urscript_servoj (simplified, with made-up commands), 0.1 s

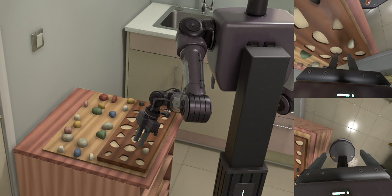R joints -1 1 -31 115 0 -114 31, 373 -44 983, 0 0 -100, 0 -100 0, 110. L joints -61 2 5 129 55 -69 61, 77 395 880, -17 38 -91, -92 -40 0, 29. Torso joints 867. Base. Camera -1308 551 1915, 85 -11 -51, -10 -99 5
right: servoj([-0.0177, 0.0130, -0.5400, 2.0013, 0.0051, -1.9812, 0.5355])
right: rq_move(0)
left: servoj([-1.0687, 0.0328, 0.0872, 2.2487, 0.9663, -1.1993, 1.0562])
left: rq_move(187)
set_torso([0.867])
set_base([0.000, 0.000, 0.0000])

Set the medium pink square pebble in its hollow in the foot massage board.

left: servoj([-1.0824, 0.0729, 0.0760, 2.2488, 0.9420, -1.2142, 1.1205])
